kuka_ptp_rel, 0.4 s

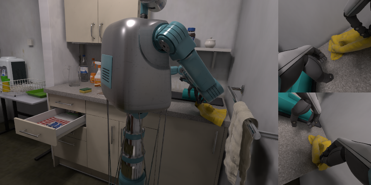R joints 44 12 -68 97 6 -92 75, 463 -21 385, 3 0 -100, 99 -15 3, 0, tips 13 42 124, 21 47 125, 4 49 125. L joints 43 23 -46 83 37 -60 9, 551 113 382, 2 -2 -100, -86 50 -3, 53, tips 14 -13 124, 22 -81 126, 3 -81 126. Torso joints 472. Base. Camera -396 -807 706, 44 86 -25, 89 -45 5

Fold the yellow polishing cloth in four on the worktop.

L: PTP_REL {A1 1.91, A2 -2.68, A3 -1.32, A4 -5.71, A5 2.09, A6 1.34, A7 -4.32}
L: GRIP(51.3)
L: SET_thumb({thumb_x 1.7, thumb_y -1.0, thumb_z 0.9})
L: SET_index({index_x 0.0, index_y 1.0, index_z -1.0})
L: SET_middle({middle_x 1.2, middle_y 1.1, middle_z -1.6})
